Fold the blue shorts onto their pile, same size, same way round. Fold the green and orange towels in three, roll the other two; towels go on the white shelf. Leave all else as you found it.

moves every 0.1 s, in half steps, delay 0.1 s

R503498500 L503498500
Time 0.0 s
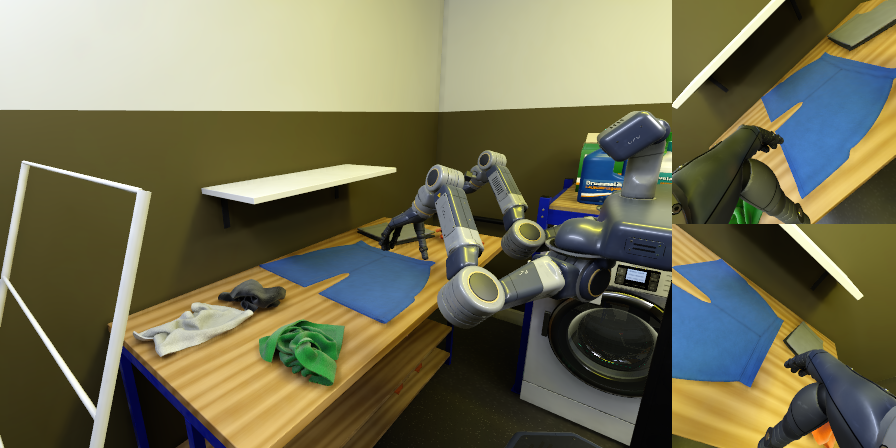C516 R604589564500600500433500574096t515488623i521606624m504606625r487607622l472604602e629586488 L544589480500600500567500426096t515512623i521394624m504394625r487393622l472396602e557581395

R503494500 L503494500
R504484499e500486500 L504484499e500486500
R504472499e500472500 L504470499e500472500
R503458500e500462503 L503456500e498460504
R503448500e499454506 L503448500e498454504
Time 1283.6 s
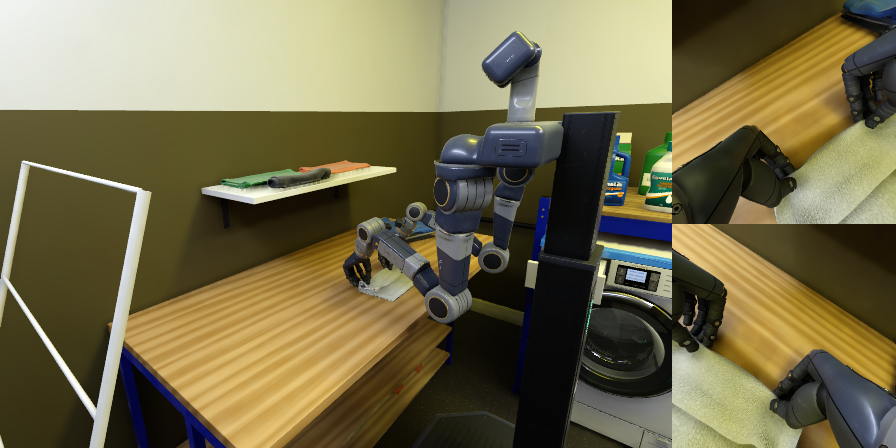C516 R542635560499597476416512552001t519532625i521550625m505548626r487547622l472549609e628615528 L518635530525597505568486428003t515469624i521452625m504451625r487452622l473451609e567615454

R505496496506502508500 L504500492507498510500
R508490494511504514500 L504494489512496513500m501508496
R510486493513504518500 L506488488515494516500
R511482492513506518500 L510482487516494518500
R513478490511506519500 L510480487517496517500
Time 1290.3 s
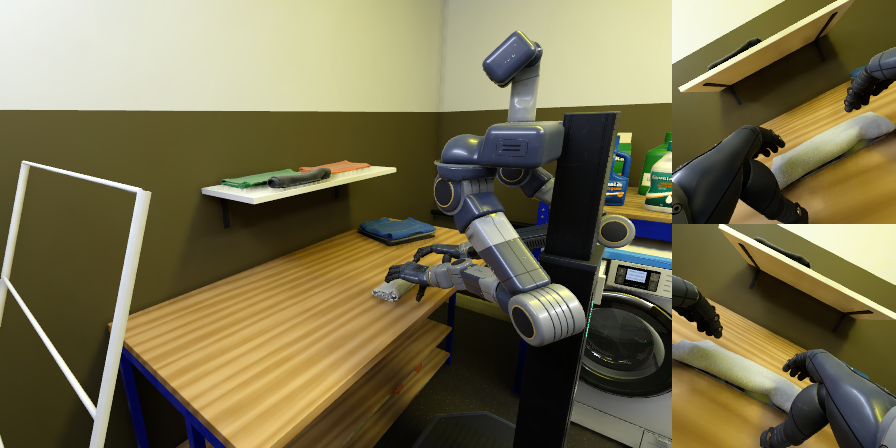C516 R573628534451586510431454556086t515496624i521597625m504597625r487598622l472598605e687581486 L549628504480587546570545444088t515505624i521403625m504403625r487403622l472402605e588587388

R495480504487496480500 L494480505484506485500l500501500
R494480505487496480500 L495482504483506483500l500501501
R494484505487496480500 L496484505483506483500l501501501
R494486505486494478500e466556558 L496484505484506482500l501501501
R494488505487494480500e453556547 L495488506484506482500l500499500
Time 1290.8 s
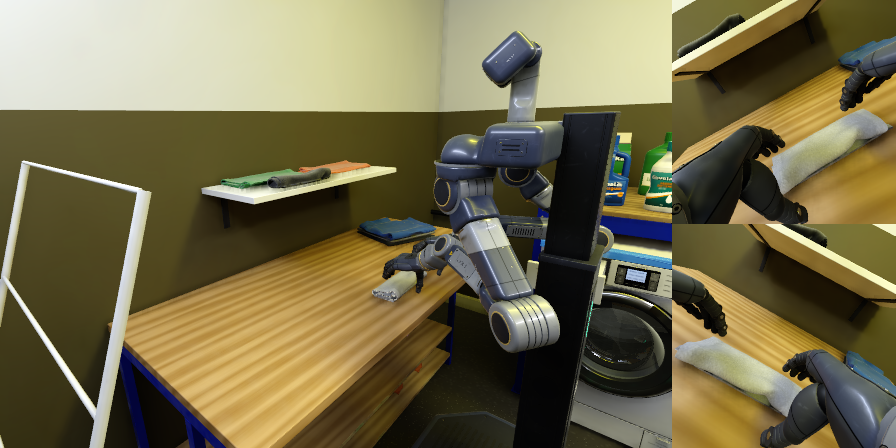C516 R572623535468595497422476557086t515496624i521597625m504597625r487598622l472598606e685595505 L548623505497595532572525435087t515504624i521403625m504403625r487403622l473404606e579596394

R494492505489496481500 L496494508484504485500
R494498505492496486500 L496496508487504490500
R492498503494496492500 L495498506492504493500
R489500506495498494500 L494500509496504495500
R485500506498498494500 L491500512496502495500
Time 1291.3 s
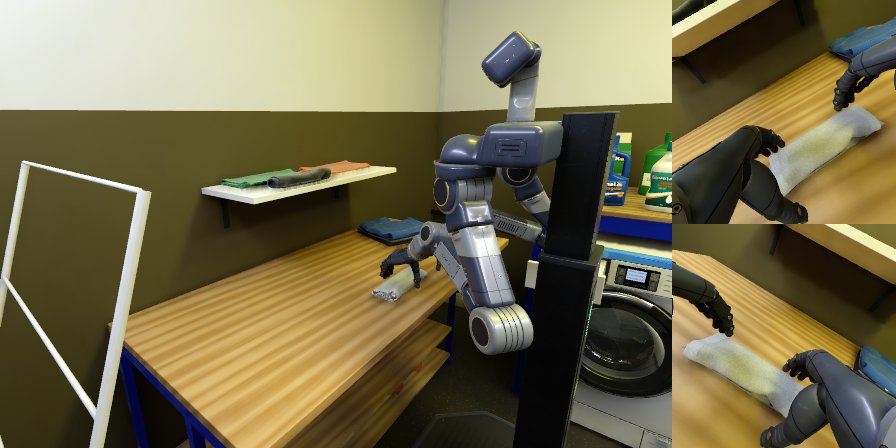C516 R570622536479597488418489556086t515496624i521597625m504597625r487598622l472598606e673605511 L547622507507597522571511430087t515504624i521403625m504403625r487403622l472402606e576604405

R483502507498496494500 L488500514495502496500
R480502507496496495500 L486502518495504496500
R477500509496498495500 L487502520496504495500
R476502508496498495500 L487502520496502495500
R476502508496498495500 L485502521495502496500
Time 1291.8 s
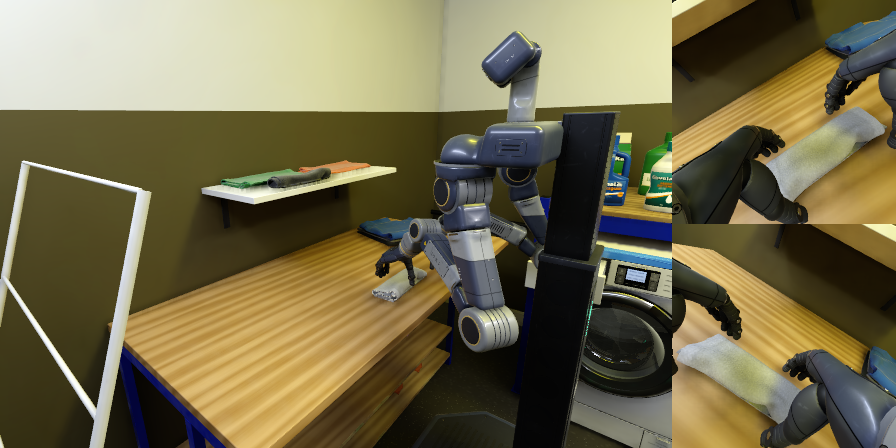C516 R564623538485598485416495553086t515496624i521597625m504597625r487598622l472598606e661611514 L544623512512598518569505428087t515504624i521403625m504403625r487403622l472402606e575610416

R477502509498498494500 L487500520495502496500
R482500509499498496500 L489500516498502497500
R486500505499498498500 L493502510499502498500
L498500504
L500498500
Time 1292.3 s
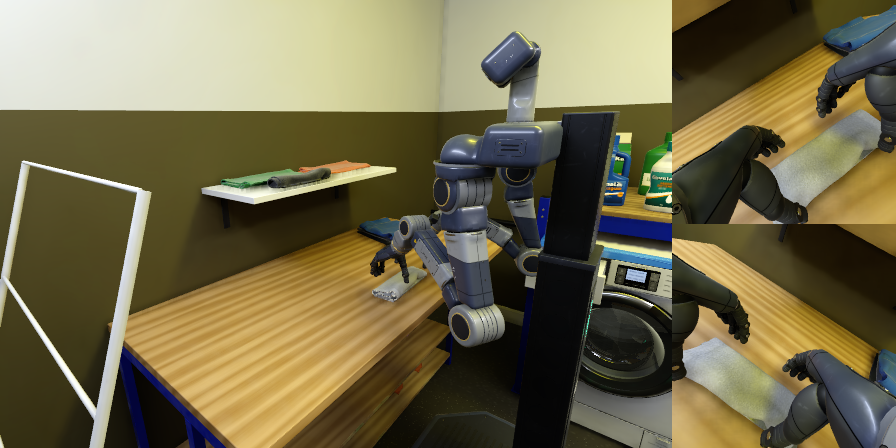C516 R560623540489598483415499552086t515496624i521597625m504597625r487598622l472598606e653614517 L541623516515598515568501427087t515504624i521403625m504403625r487403622l472402606e573613424

R502498499500500500500
hold
hold
R500504500499500498500t500497500i500504500m500504500r500504500l500503498 L500504500499500498500t500503500i500496500m500496500r500496500l500497499
R500508500498498497500t500496500 L501508502496500495500t500504500r500495500
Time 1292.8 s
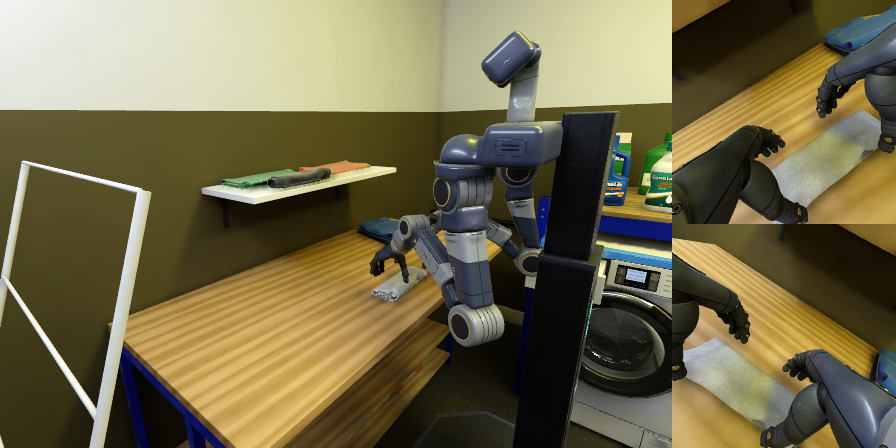C516 R560623540489598482415500552088t515495624i521598625m504598625r487599622l472598606e652614517 L541624516515598514568500427089t515505624i521401625m504401625r487402622l472401605e573613425

R500510500495498494500i500503500 L500510503494502495500t500503500l500498499
R500512503496498491500 L498512504492502493500
R498516504494498489500m500501500 L498516504491502492500
R498518501493498490500 L498518504491504492500
R500516500495498494500 L500516503
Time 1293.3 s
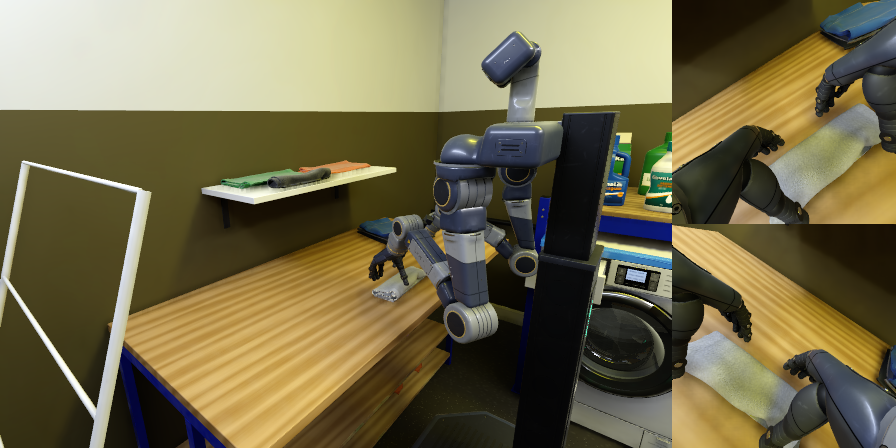C516 R559627540498597477414510550094t515492624i521602625m504601625r487602622l473598606e647615519 L540628517522597507566490426095t515508624i521399625m504399625r487398622l472399604e572615431

R502516499 L502516499499500498500
R503516498 L502518496
R503518498 L502518496
R502518499 L502516499
R500514500 L501514502
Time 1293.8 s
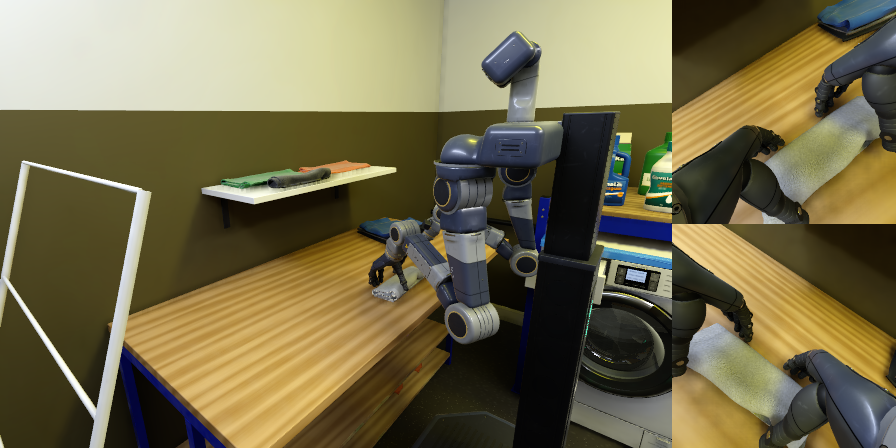C516 R560632540499597476414511549095t515492624i521602625m504601625r487602622l473598606e649614518 L540633516523597506566489426095t515508624i521399625m504399625r487398622l472399604e573614428

R500510500 L500512500
R502508499 L502508499
hold
hold
hold
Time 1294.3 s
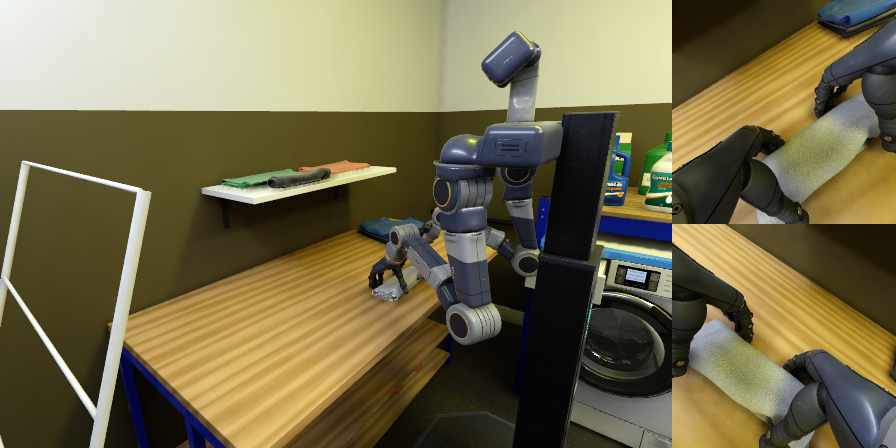C516 R560634540499597476414511549095t515492624i521602625m504601625r487602622l473598606e650614517 L540635517523597506566489426095t515508624i521399625m504399625r487398622l472399604e573614427

Rt500505500i500496500m500495500r500496500l500495502 Lt500495500i500505500m500504500r500503500l500503502
Rt500513500i500488500m500487500r500488500l500488503 Lt500487500i500513500m500512500r500511500l500510504
R502500499501500502500t500512500i500489500m500487500r500488500l500487502 Lt500488500i500512500m500512500r500511500
Rt500511500i500490500m500488500r500488500l499489500 Lt500489500i500511500m500512500r500511500l501507503
R502498499t500512500i500489500m500488500r500488500l499493499 Lt500488500i500512500m500512500r500511500l501512501
Rt500512500i500489500m500488500r500488500l499491499 Lt500488500i500512500m500512500r500511500l500514501
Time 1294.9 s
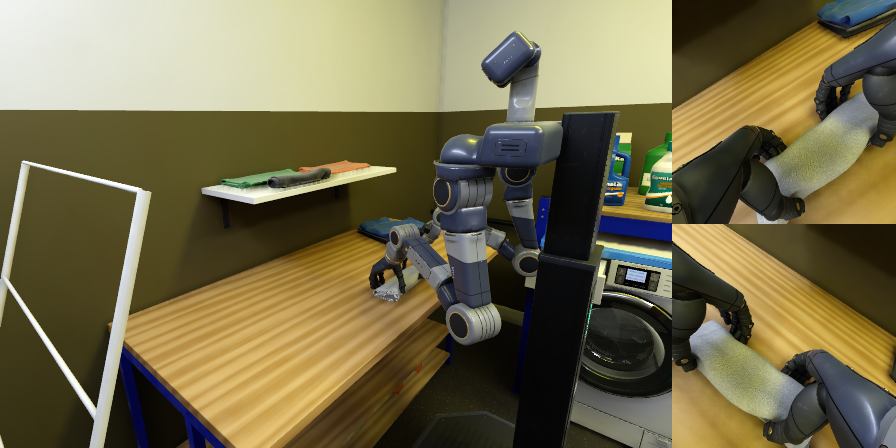C516 R560634540498597477414510549064t515507625i521587626m504585625r487586622l473579609e651614517 L540634517523597506566489426064t515493625i521415625m504414625r487412622l472410609e573614427

Rt500510500i500489500m500488500r500488500l500488500 Lt500489500i500512500m500512500r500512500l500511500
Rt500510500i500488500m500488500r500488500l500495500 Lt500491500i500512500m500512500r500512500l500510500
Rt500510500i500487500m500489500r500489500l500495500 L502498499501500502500t500491500i500511500m500512500r500513500l500511500
Rt500510500i500494500m500495500r500495500 Lt500490500i500506500m500505500r500506499l500504500
Rt500505500i500495500m500496500r500496500 Lt500497500i500502500r500507499l500505500
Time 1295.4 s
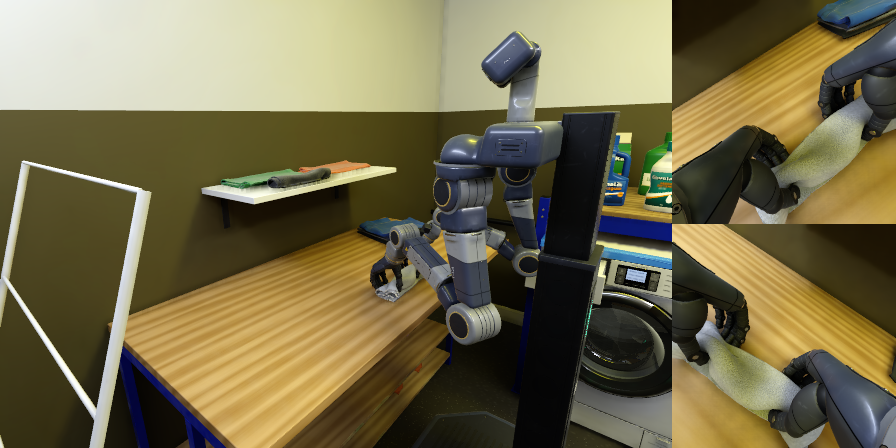C516 R560634540498597477414510549030t515522625i521568626m504567626r487567622l472568609e650614517 L540634517522597507566490426031t515478625i521433626m504433625r487432622l472431610e573614427

R502500499501500502500t500506500r500498500 Lt500489497i500508498m500504499r500508500l500507500
Rt500511497i499491498m500496499r500493500l500494500 Lt501478493i500514496m501509498r500508500l500508500
Rt501522493i499486496m500493497r500493500l500493500 Lt502472490i499517495m501510497
R502500499t501522493i499486496m500492498r500494500 Lr500503500l500503500
Rt501514496i500490497m500495499 Lt501480493i499513496m500506498r500503500l500502500
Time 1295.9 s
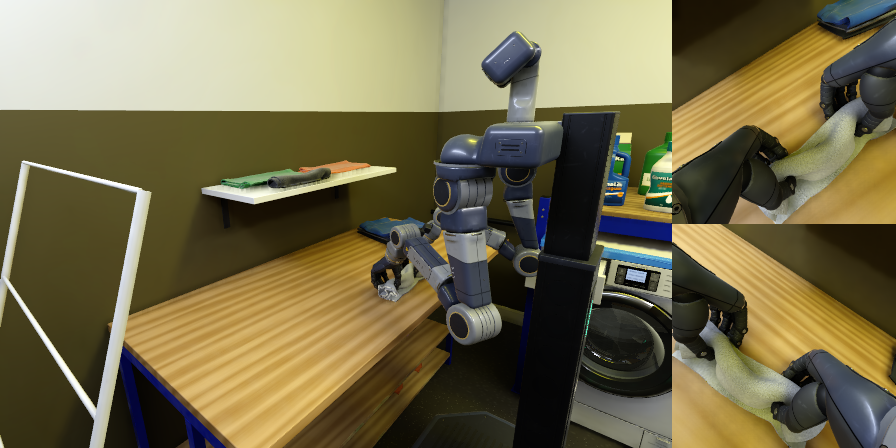C516 R559634540498597477414509549015t516533623i521563625m504563625r487560622l472561609e651614517 L540634517522597507566490426013t516467622i521440624m504438624r487440622l472439610e573614427

Rt500508498i500493498l501499500 L502500499501500502500t501484495i500512497r500504500l500502500
Rt500505499i500494498m501497499r500497499l501498500 Lt500488497i500510498m500505499r500504500l500503500
Rt500503499i500495499 Lt500492498i500508498r500504499
Rt499502499i500496499m500498499r500497499 Lt499494499i499507499m500504500r500504499l500503500
Rt499501500m500498500 Lt499496499i499506498
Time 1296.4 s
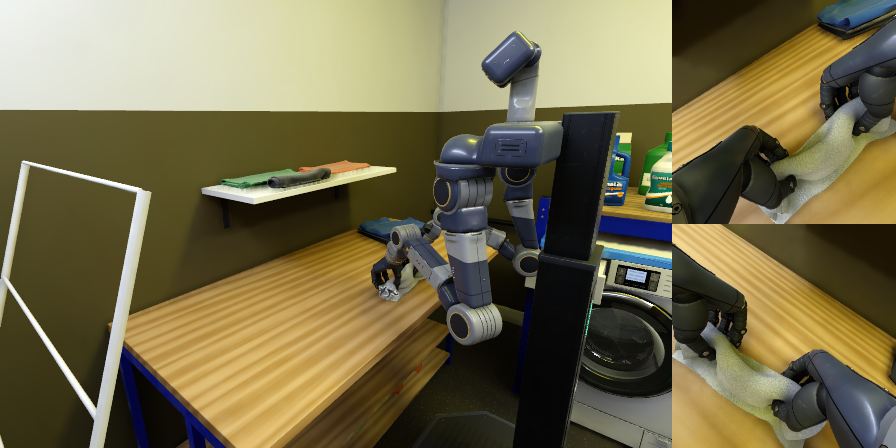C516 R559634540498597477414510549015t516532623i521562626m504562625r487558622l473558609e651614517 L540634517522597507566491426014t516469624i521440626m504440625r487444622l472443610e573614427

R502500499501502502500t499501500i500497499 L503500498t499497500i500505499r501503500
Rt499501500 Lr501503500l500501500
Rt499501500m500499500 Lt499497499i500504499m500502499
L502500499t499497499r500503499l500501500
Rt499501500i499498500
Rr500498500 Lt499497500
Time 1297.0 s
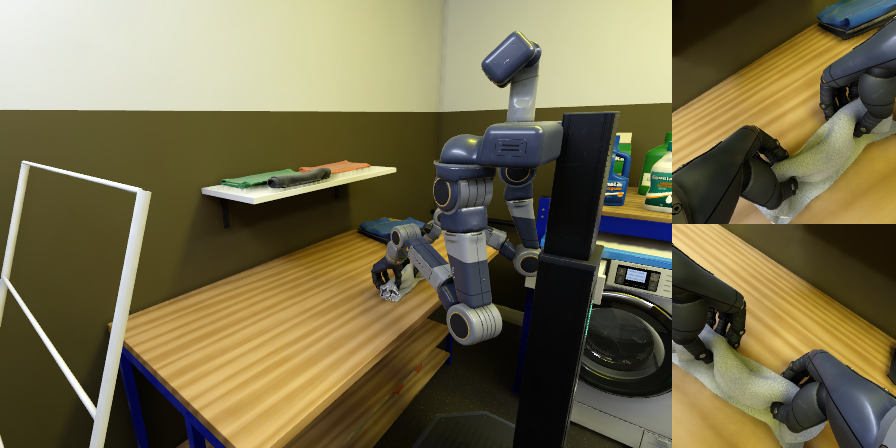C516 R559634540497597478414509550018t516529624i521562626m504562626r487557622l473558609e651614517 L540634517522597507566491426016t516472625i521441626m504441625r487446622l472445610e573614427

Li500503499m500502500
Rl500499500
R502498499 L502498499501498502500
R503494498501500502500 L502494499502498503500l500501500
R503488498502500503500 L502490499502500503500
R502482499505500506500r501498499 L503482498505500504500
R502476499504502509500 L503476498508498507500
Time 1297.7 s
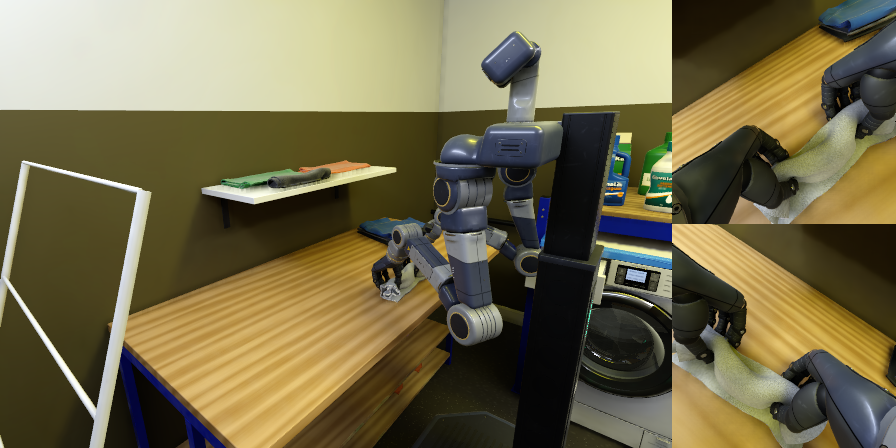C516 R560632540495598479414507550018t516529625i521562626m504562626r487557622l473557609e652614517 L540633517520598509567493426016t516472625i521441626m504441626r487447622l472446610e573613426

R503472498504502509500 L500474497508498507500
R503470498507504510500r500499500 L500472497509498508500
R502472499508506511500 L502470499510496510500
R502472499508506511500 L502472499510496510500
R502472499508506511500 L500472500510498510500
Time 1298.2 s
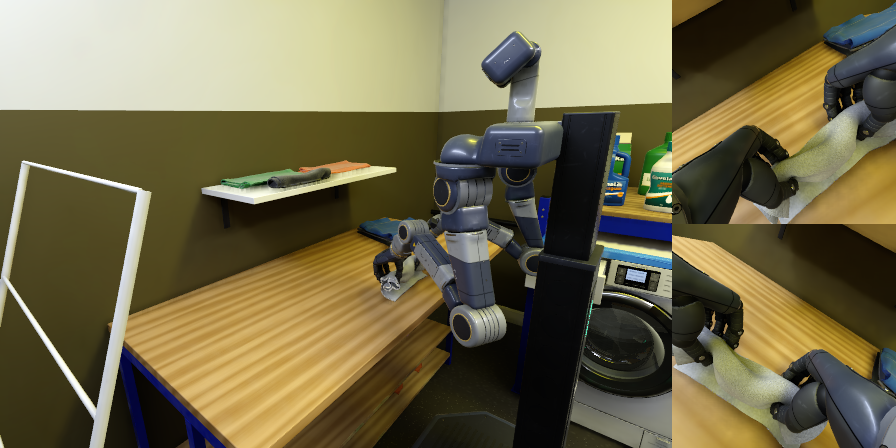C516 R559625540485598485416495554018t516529625i521562626m504562626r488556622l473557609e656613516 L540625517512598517569504427016t516472625i521441626m504441626r487447622l472446610e574612422

R502472499510504513500 L500472500511498512500
R502472499510504513500 L502472499511496512500
R502472499508506511500 L502472499511496512500
R502472499508506511500 L500472500510496510500
R501472502508506514500 L498472501510498510500
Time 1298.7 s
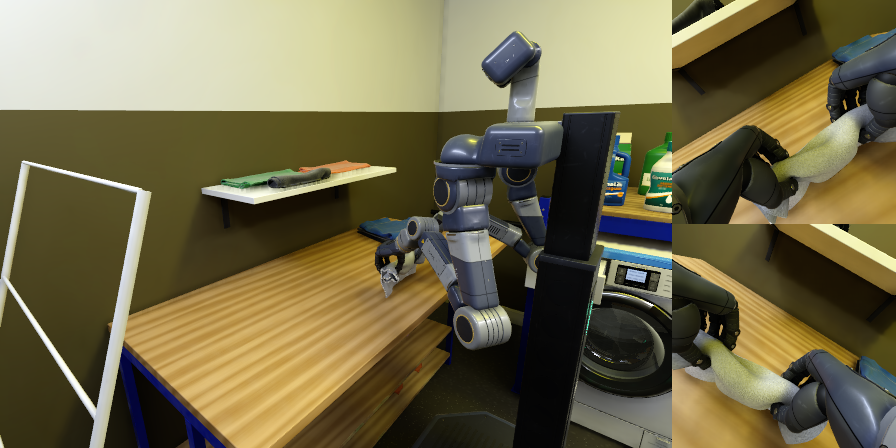C516 R559617541474596494420482557018t515529625i521562626m504562626r488556622l473557609e661611515 L540618517501596527570519431016t516472625i521441626m504441626r487447622l472446610e574611418

R501474502508506514500 L498472501511498512500
R500472500510506513500 L500472500511496512500
R500474500508506511500 L500474500510496510500
R500476500507504510500 L498476501509498508500
R500482500506504508500 L498482501506498508500
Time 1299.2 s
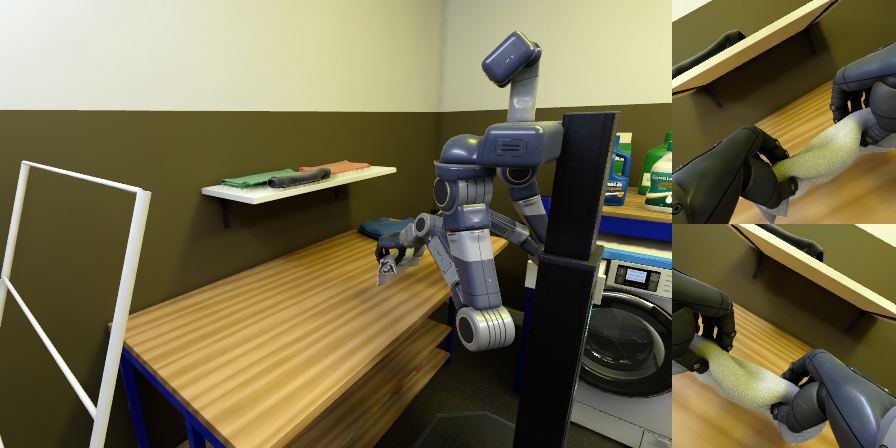C516 R558610542463593504426468559018t515529625i521562626m504562626r488556622l473557609e665609515 L539610518491593537569532435016t516472625i521441626m504441626r487447622l472446610e574610415

R500488500505504506500 L498488501505498506500
L500494500
R502496499501500502500
hold
hold
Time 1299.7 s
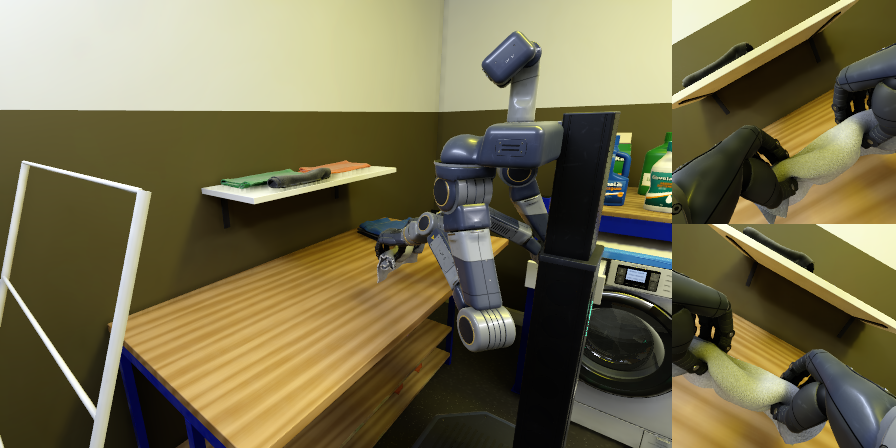C516 R558607542459591507428463559018t515529625i521561626m504562626r488556622l473557609e666609515 L538608519488591539568536437016t516472625i521441626m504441626r487447622l472446610e574609414

hold
hold
hold
hold
hold
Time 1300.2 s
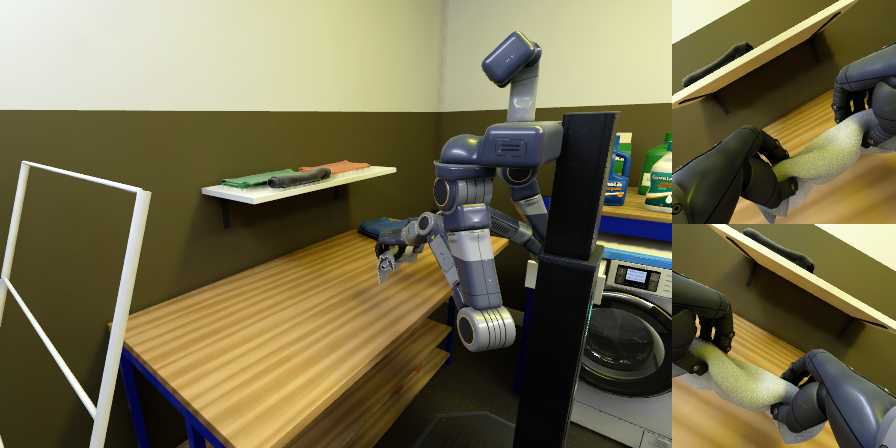C516 R558607542459591507428463559018t515529625i521561626m504562626r488556622l473557609e666609515 L538608519488591539568536437016t516472625i521441626m504441626r487447622l472446610e574609414

hold
hold
hold
hold
hold
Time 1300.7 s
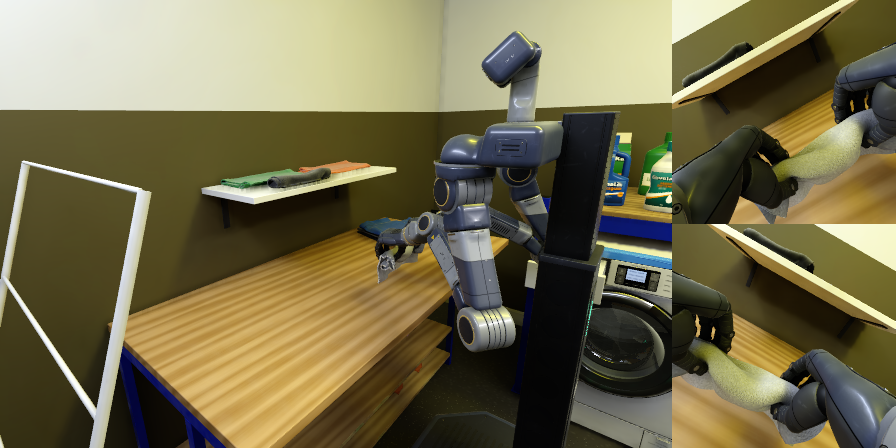C516 R558607542459591507428463559018t515529625i521561626m504562626r488556622l473557609e666609515 L538608519488591539568536437016t516472625i521441626m504441626r487447622l472446610e574609414

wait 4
R500494500 L500492500
R498486501 L498486501503502500500
R498480504500498503500 L497480502
R498474504 L497474502503502500500
R496470505500498503500 L497468502503502500500
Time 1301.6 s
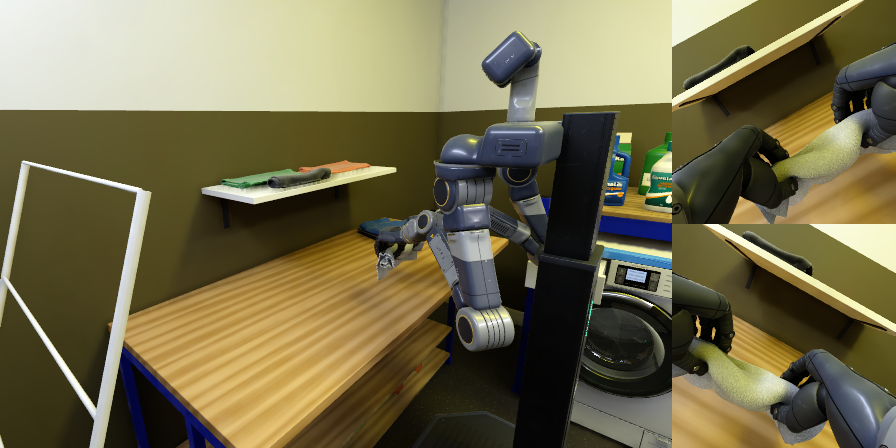C516 R558604542458591507428463559018t515529625i521561626m504562626r488556622l473557609e663610515 L538604519488591540568537437016t516472625i521441626m504441626r487447622l472446610e573611417

R495470504500496503500 L495468504503502500500
R495468504 L495468504503502500500
R496468505500498503500 L495468504503502500500
R498470504500498503500 L495470504503502500500
R498472504500498503500 L497472502503502500500
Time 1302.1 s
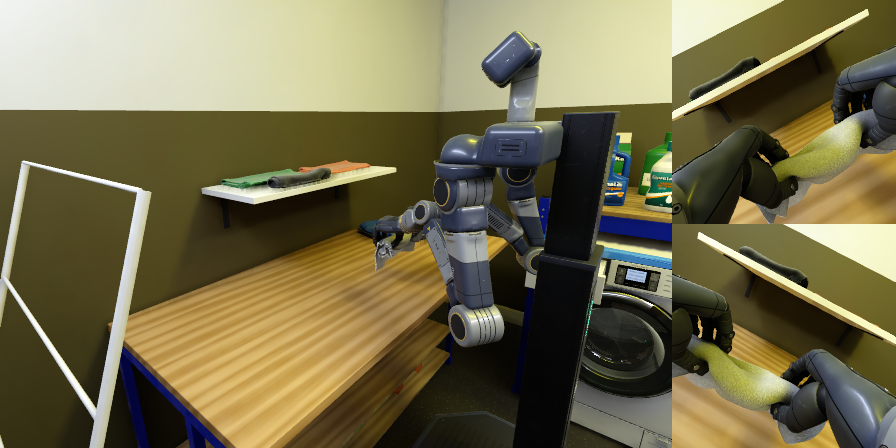C516 R556596544456590505428461557018t515529625i521561626m504562626r488556622l473557609e654614518 L536596521489590543566539436016t516472625i521441626m504441626r487447622l472446610e572614426

R497478502 L498478501502502499500
R498484501 L498484501502502499500
R502490499500498500500 L500490500
hold
hold
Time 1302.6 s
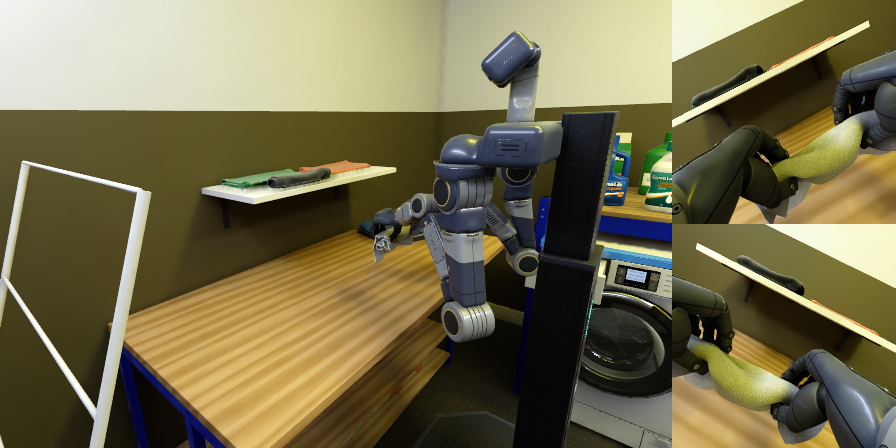C516 R555591544455589504427461556018t515529625i521561626m504562626r488556622l473557609e649615519 L535591521490589544566539436016t516472625i521441626m504441626r487447622l472446610e571615431

hold
hold
hold
R502494499e501494502 L502494499e499494498
R502486499e501486502 L502486499e499486498
R502474499e503476500 L502474499e499476498
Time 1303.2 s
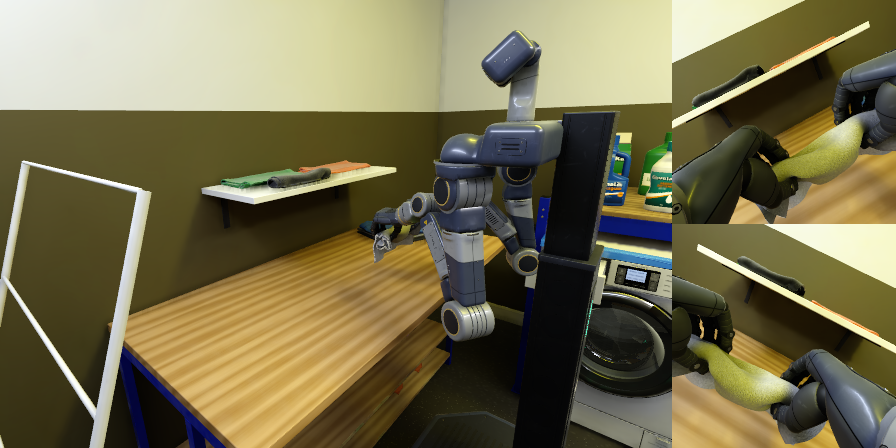C516 R555590544455589504427461556018t516529625i521561626m504562626r488556622l473557609e649613519 L535590521490589544566539436016t516472625i521441626m504441626r487447622l472446610e571613431

R502464499e502464499 L502464499e499464498
R500456497e498458501 L502456499e500458503
R502448499e488460504 L502448499e498460511
R502448499e486462505 L502448499e496462515
R502454499e494460502 L502454499e498460507
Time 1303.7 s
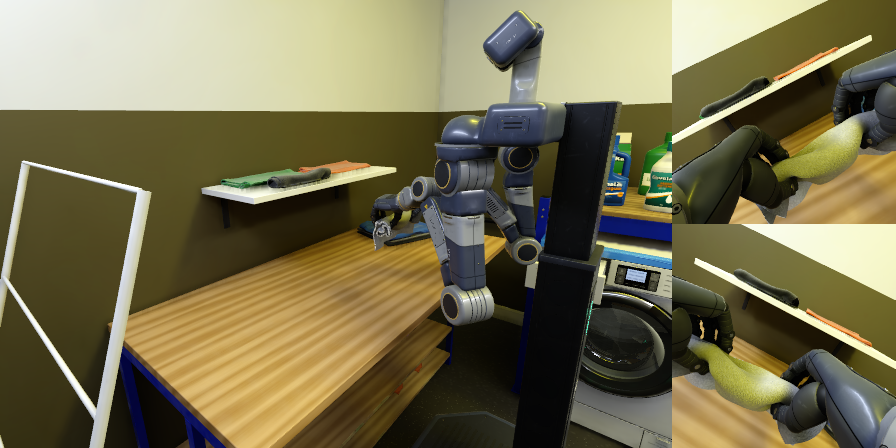C516 R555578544455589504427461556018t516529625i521561626m504562626r488556622l473557609e646603520 L535578521490589544566539436016t516472625i521441626m504441626r487447622l472446610e570603433

R502458499e502458499 L502458499e499458498
R502458499e504458499 L502458496e500458497
R502458499e502458499 L503458498e502458499
R500458497e500458500 L502458499e500458500
R502456499e500458500 L502456499e498460501
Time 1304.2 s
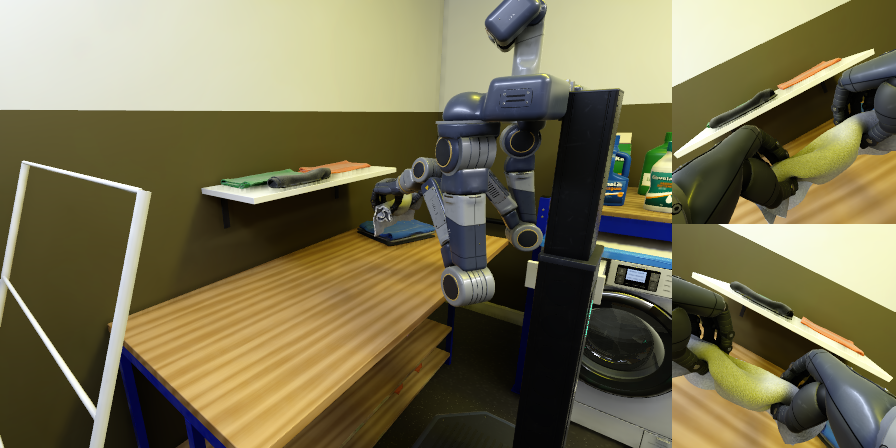C516 R555566544455589504427461556018t516529625i521561626m504562626r488556622l473557609e646591520 L535566521490589544566539436016t516472625i521441626m504441626r487447622l472446610e570591433

R502456499e500458500 L502456499e500460503
R503460498e506458498 L502460499e502458496
R503460498e506458498 L502462499e501458494
R502456499e500460500 L503456498e500460500
R502456499e500460500 L503456498e500460500
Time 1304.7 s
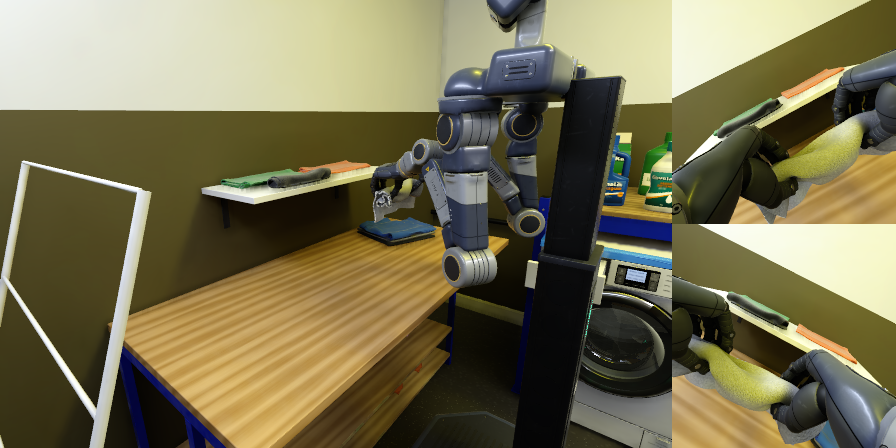C516 R555554544455589504427461556018t516529625i521561626m504562626r488556622l473557609e646580520 L536554521490589544566539436016t516472625i521441626m504441626r487447622l472446610e570580433

R502458499e503460500 L502458499e500460500
R502460499e504458499 L502460499e500458497
R502458499e502458499 L502458499e502458499
R503458498e502458499 L502458499e502458499
R503462498e510458497 L500462497e501458492
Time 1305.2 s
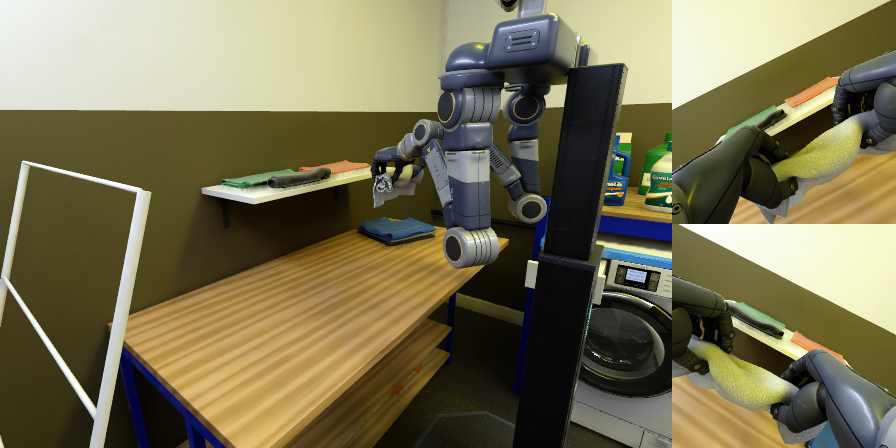C516 R555543544455589504427461556018t516529625i521561626m504562626r488556622l473557609e646568520 L535543521490589544566539436016t516472625i521441626m504441626r487447622l472446610e570568433

R502472499e521456495 L503472498e505456479
R502482499e516472495 L503484498e504472485
hold
L502498499
hold
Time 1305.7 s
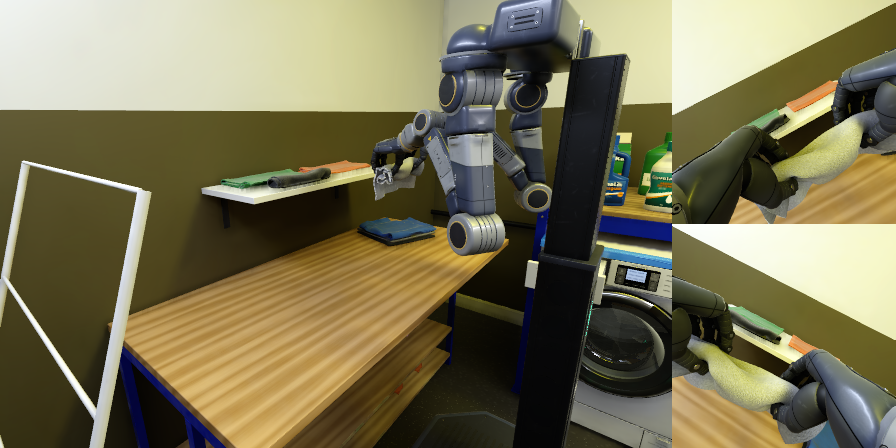C516 R555539544455589504427461556018t516529625i521561626m504562626r488556622l473557609e649562519 L536539521490589544566539436016t516472625i521441626m504441626r487447622l472446610e571562430

hold
hold
hold
hold
B501497500
